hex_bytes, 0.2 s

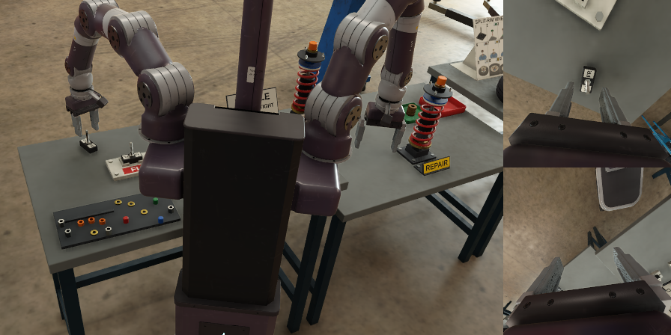R 426 784 1184, 0 100 0, -100 0 6, 94. L -446 936 1376, 0 100 0, -69 0 -72, 49. Base. Camera 1013, 6 60 80, 100 -9 0

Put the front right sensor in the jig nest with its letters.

8008008008008008000008017FE9398008008007B3800800800
